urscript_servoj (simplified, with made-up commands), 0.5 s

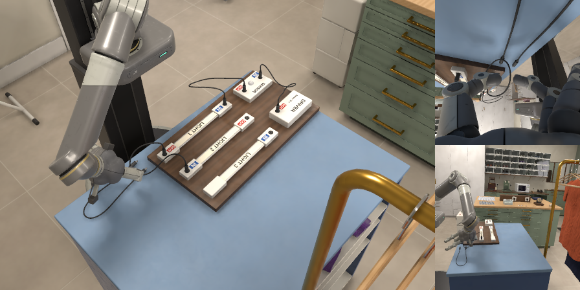R joints 19 50 -40 93 2 106 54, 409 -284 939, -22 55 -81, -94 -35 1, 21, tips 0 -24 158, 30 124 157, 0 21 160, -30 124 157. Torso joints 768. Base. Camera 1172 -621 1988, -46 43 -77, 72 70 -3
servoj([0.3329, 0.8676, -0.6913, 1.6153, 0.0285, 1.8571, 0.9390])
rq_move(220)
set_thumb([0.000, -0.024, 0.158])
set_index([0.030, 0.124, 0.157])
set_middle([0.000, 0.021, 0.160])
set_ring([-0.030, 0.124, 0.157])
set_torso([0.768])
set_base([0.000, 0.000, 0.0000])

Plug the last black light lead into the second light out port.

servoj([0.3790, 0.9264, -0.6801, 1.6089, 0.1001, 1.8592, 0.9566])
rq_move(219)
set_index([0.030, 0.124, 0.158])
set_middle([0.000, 0.022, 0.160])
set_base([0.000, 0.000, -0.0001])
